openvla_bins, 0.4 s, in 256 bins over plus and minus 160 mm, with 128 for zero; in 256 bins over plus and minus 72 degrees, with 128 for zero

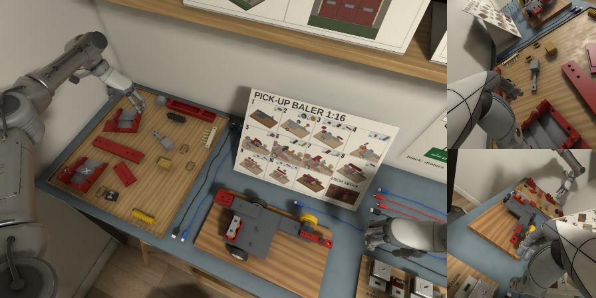R 400 247 667, 2 54 84, -91 -34 24, 40, tips 14 23 134, 25 79 135, 6 79 135, -11 79 131. L -363 -163 1002, -10 52 85, -97 -24 4, 101, tips 9 8 134, 26 -108 136, 7 -110 136, -11 -43 71. Base. Camera 852, -2 -54 -84

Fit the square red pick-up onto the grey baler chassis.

128 128 128 128 128 128 98 128 128 128 128 128 128 128 128 128 128 128 128 120 141 133 137 130 119 248 128 128 128 128 128 128 128 128 128 128 128 128 128 128 128
